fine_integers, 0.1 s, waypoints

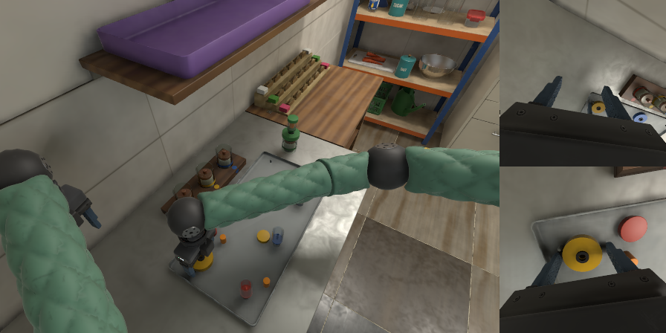R 889 40 17, 0 0 -100, 9 -100 0, 83. L 1060 200 205, 1 0 -100, 18 -98 0, 75. Base. Camera 599 232 725, 37 -57 -73, -84 -54 -1
88891,3998,1734,31363,1477,-16,8342,105964,19997,20460,31262,2841,103,7483,0,0,0

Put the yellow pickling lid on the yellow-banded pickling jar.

88872,3933,1816,31375,1313,22,6242,106015,19991,20438,31332,2833,-31,7483,-7,-4,-6
